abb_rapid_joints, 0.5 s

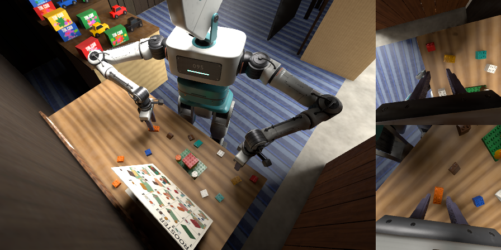R joints 77 66 -99 138 71 -80 -31, 293 -235 58, 1 1 -100, 97 26 1, 51. L joints 74 69 -85 120 80 -84 115, 378 300 83, 0 0 -100, 89 -46 0, 51. Torso joints 385. Base. Camera 749 195 938, -50 -22 -84, -34 94 -4
T_ROB_R: MoveAbsJ [77.2,65.7,-98.9,137.5,70.9,-79.6,-30.9], vmax, fine, tool0;
T_ROB_R: g_MoveTo 51.4;
T_ROB_L: MoveAbsJ [73.9,68.6,-84.9,120.0,80.0,-84.2,114.6], vmax, fine, tool0;
T_ROB_L: g_MoveTo 51.4;
Set_torso [385.0];
Set_base [0.0,0.0,0.0];

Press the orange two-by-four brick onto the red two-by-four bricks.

T_ROB_R: MoveAbsJ [77.1,65.7,-99.0,137.6,70.7,-80.1,-30.5], vmax, fine, tool0;
T_ROB_L: MoveAbsJ [73.9,68.5,-84.9,120.0,79.9,-84.2,114.6], vmax, fine, tool0;
